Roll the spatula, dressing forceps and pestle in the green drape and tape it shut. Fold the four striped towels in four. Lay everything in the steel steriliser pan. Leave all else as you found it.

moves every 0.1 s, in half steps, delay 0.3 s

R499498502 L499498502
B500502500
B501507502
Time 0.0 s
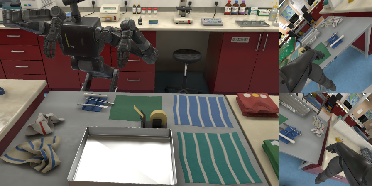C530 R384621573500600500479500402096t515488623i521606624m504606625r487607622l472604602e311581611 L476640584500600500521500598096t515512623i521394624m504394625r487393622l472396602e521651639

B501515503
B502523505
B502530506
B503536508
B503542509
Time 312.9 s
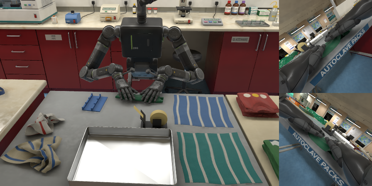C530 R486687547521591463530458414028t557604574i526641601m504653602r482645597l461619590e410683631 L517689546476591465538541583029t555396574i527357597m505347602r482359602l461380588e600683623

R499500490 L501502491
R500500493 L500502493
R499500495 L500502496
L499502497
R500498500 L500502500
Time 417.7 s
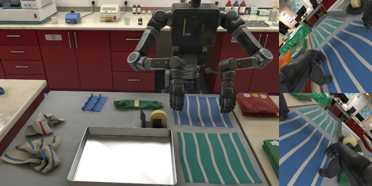C530 R556674515500600496494496400053t515513625i521581626m504581626r487582621l472584609e498642592 L611674509500600496515504599054t515487624i521417625m504419625r488418622l472416609e682632578

hold
hold
R500498500
R502498501
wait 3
R499500502 L499500502
R500504500 L499504502
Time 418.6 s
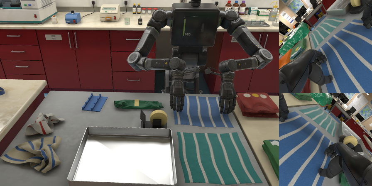C530 R556674515500600496494496400053t515513625i521581626m504581626r487582621l472584609e498642592 L611674509500600496515504599053t515487624i521419625m504419625r488418622l472416609e682632578

R500506500 L499506502
R499508502 L499508502
R499510502 L502510501t500501500
L502510501
hold
hold
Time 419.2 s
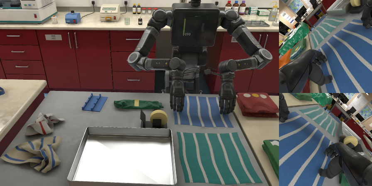C530 R556674514500600496494496400053t515512624i521581626m504581626r487582621l472584609e499642592 L610675509500600496515504599053t515487624i521419625m504419625r488418622l472416609e681633578

R499508502t500502500i500499500m500499500r500495500l500495500 L502508501t500498500i500501500r500505500l500505500
Rt501509499i500496499m500497499r500493500l500493500 Lt501492500i500504500m500502500r500506500l500506500
Rt500502500i500499500m500499500r500497500l500497500 Lt500498500i500501500m500501500r500503500l500503500
Rt501510499i500495499m500497499r500496500l500497500 Lt501491500i500504500m500502500r500503500l500502500
Rt500501500i500498500m500498500r500501500l500501500 Lt500499500i500502500m500502500r500499500l500499500
Rt501506500i500497500r500497500l500497500 Lt500495500i500503500r500503500l500503500
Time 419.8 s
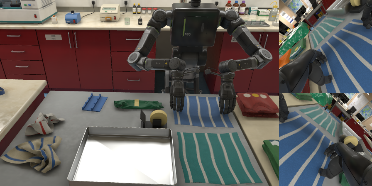C530 R556675515500600497494497400048t515515624i521578625m504579625r487576621l472578609e499643592 L611675509500600497515503599049t515485624i521421625m504421625r488423622l472422609e681633578

R499508502t501513499i500494500m500496500r500497500l500497500 Lt501486498i500507499m500504499r500504500l501504500
Rt500502500i500499500m500499500r500498500l500499500 Lt500498500i500501500m500501500r500501500l501501500
Rt500507499i500496500m500497500r500496500l500496500 Lt501493500i500504500m500503500r500503500l500503500
R500508500t500495501i500502500m500499500r500502500l500501500 Lt500503501i500499500m500499500r500499500l500500499
Rt500497501i500501500m500501500r500498500l500498500 Lt500496500i500503500m500501500r500503500l500504500
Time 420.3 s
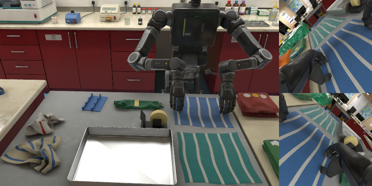C530 R556675515500600497494497400035t515524624i521573625m504575625r487573621l472575609e499643592 L611675509500600497515503599036t515477623i521427625m504424625r488427622l472425609e681633578

R499510502t500502500i500498500m500499500r500497500l500497500 Lt500502501i500500501m500502500r499500500l500499500
R499510502t500499501i500499500m500498500r500498500l500498500 Lt500500501i500503501m500504501r500502500l500502500
Rt500500501i500497500m500496500r500499500 Li500502500m500504500l500501500
Rt501504500i500498500m500499500r500498500l501498500 Lt500499500i500503499m499500500r500504500l500504500
Rt502516496i500492498m500497499 L500510500t500501501i500500499m500502500r500501500l500501500
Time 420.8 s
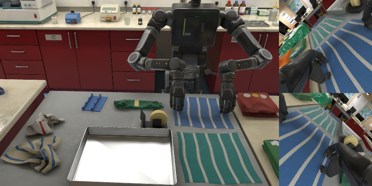C530 R556675514500600496494496400034t515524623i521572625m504574625r487570621l472572609e499643592 L611675509500600496515504599034t515476624i521428626m504426625r487428622l472426609e681633578

Rt500501500i501500500m500499500r500499500l500499500 Lt500501500m500502500l500499500
R497506501t501507499i500496500m500497500r500497500l500497500 Li500499500
R499506502t501514496i500492498m500494499l500497500 Lr500502500l500502500
R499508502t502520493i499487497m500492498r500497500l500497500 L501508503t501493499i500502500m500501500r500504500l500505500
Rt501513496i500491498m500494499r500497500l500496500 Lt500499500i500501500m500502500r500501500l500502500
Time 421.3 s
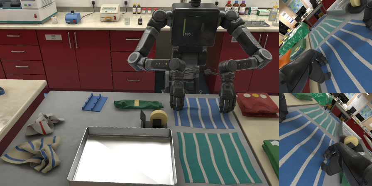C530 R556675514500600496494496400022t516532622i521568624m504570624r487568621l472571609e499643592 L610675509500600496515504599031t515476624i521430625m504430625r487430622l472428609e681633578

R501506503t500500501i500498500m500498501r500496500l500496500 Lt501495500i500502500r500503500l500503500
R501508503t499496503i500500501r500496500l500496500 Lt502486497i500507499m500505499r500503500
Rt499493503i500501501r500496500l500497500 L502508501t502480494i500510497m500506498l500503500
Rt499493502m500500501r500497500l500497500 Lt502485496i500509498r500503500l500503500
R500510504t499493502i500503501 L502506501t500497500i500503500m500503500r500504500l500504500
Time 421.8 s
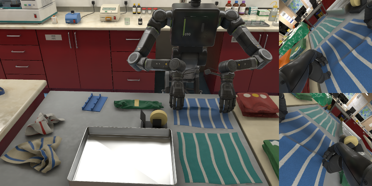C530 R556675514500600496494496400001t517545619i521559623m504562623r487563621l472564609e499643593 L610675509500600496515504599026t515473623i521432625m504432625r487434622l472432609e681633578

Rt499493503i500503502m500501502 Lt499506503i500499501m500500501
Rt499493503i500504502m500502502r500499500 L501506503t499507503i500498501m500500501r500503500l501503500
Rl500499500 L501508503t499506502i500498501r500503500l501503500
Ri500502501m500501501r500498500l500498500 L501510503t499506502i500498501m500500501l500502500
R500512504 Lt499507502i500498501
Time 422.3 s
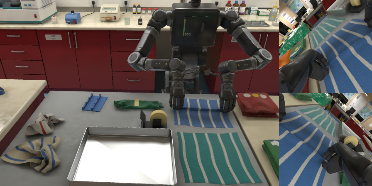C530 R556675514500600495494495400005t516540622i521559624m504561624r487559621l472561609e499643593 L611675509500600496515504599006t516460621i521440623m504438624r487439622l472437609e681633578

R500510504 Li500497501l500501500
Rt500494502l500501500 Ll501500500
Rt500492502i500503501m500502501r500504500l500504500 Lt500508502i500497501m500498501r500497500l500497500
Rt500491502i500504501m500503501r500508500l500507500 Lt500509502i500496501m500497501r500494500l500493500
Rt500490501i500505500m500504500r500508500l500507500 L502510504i500496501m500496501r500493500l500493500
Rt500490502 Lt499510502i500496501
Rt499490502i501504500m500503500 Lt499510503i500496501m499497501
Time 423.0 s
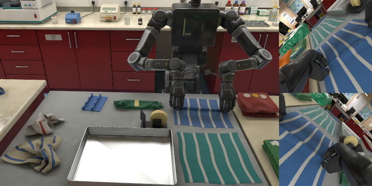C530 R556675514500600495494495400008t515538623i521561625m504562625r487558621l472561609e499643593 L610675509499600495515505599009t515463622i521439624m504438624r487441622l473439609e681633578

Rt500494502i501501500m500501500r500498500l501497500 L501510503t500503501i500499500m500499500r500504500l500505500
Rt500502500i500496499m500498500r500494500l501495500 Lt500495499i500504499m500502499r500506500l500506500
R500510504t501510497i499491498m500496499 L502510504t501489497i500508498m500504499
Rt502517494i499489497m500494498 Lt502484495i500509497m500505498
Rt503523490i499487496m500493498l500499500 Lt503479491i500512496m500506498
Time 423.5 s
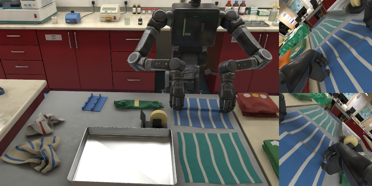C530 R556675514500600496494496400017t515534623i521566625m504566625r487565621l472567609e499643592 L610675509499600496515504599017t515467623i521435625m504435625r487435622l473433609e681633578

Rm500495499r500499500l500498500 Lt502483492i499510497m500505499r500501500l500501500
R498508503t502514493i500491497r500498500 L501508503t502486494
Rt501512495i500492498r500498500l500498500 Lt501489495i499509497r500502500l500502500
Rt501507498i500494499m500499501r500498500l500498500 Lt501492497i500507498m500501500r500503500l500503500
R499510502t500504499i500495499m500500501r500498500l500498500 L502510504t501497499i500505499m500500501
